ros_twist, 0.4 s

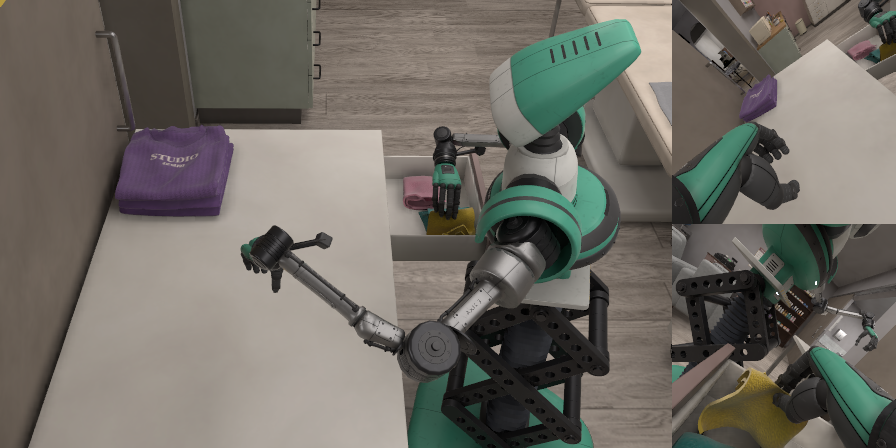R 217 -272 788, -13 51 -85, -21 82 53, 3, tips 16 35 124, 22 53 127, 5 52 128, -13 47 122, -27 49 109. L 528 301 1025, 2 -4 -100, -51 86 -4, 40, tips 15 -19 124, 21 -74 125, 4 -75 125, -12 -75 121, -27 -76 110. Base. Camera 134 1310 2139, 19 -72 -67, -97 -26 1

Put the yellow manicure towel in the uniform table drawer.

right_twist: {linear: {x: 0.020, y: -0.081, z: -0.029}, angular: {x: 0.01, y: 0.00, z: 0.00}}
right_gripper: {position: 0.000}
right_thumb: {thumb_x: 0.000, thumb_y: 0.000, thumb_z: 0.000}
right_index: {index_x: 0.000, index_y: 0.000, index_z: 0.000}
right_middle: {middle_x: 0.000, middle_y: 0.000, middle_z: 0.000}
right_ring: {ring_x: 0.000, ring_y: 0.000, ring_z: 0.000}
right_little: {little_x: 0.000, little_y: 0.000, little_z: 0.000}
left_twist: {linear: {x: 0.000, y: 0.000, z: 0.000}, angular: {x: 0.00, y: 0.00, z: 0.00}}
left_gripper: {position: 0.040}
left_thumb: {thumb_x: 0.000, thumb_y: 0.000, thumb_z: 0.000}
left_index: {index_x: 0.000, index_y: 0.000, index_z: 0.000}
left_middle: {middle_x: 0.000, middle_y: 0.000, middle_z: 0.000}
left_ring: {ring_x: 0.000, ring_y: 0.000, ring_z: 0.000}
left_little: {little_x: 0.000, little_y: 0.000, little_z: 0.000}
cmd_vel: {linear: {x: 0.000, y: 0.000}, angular: {z: 0.000}}
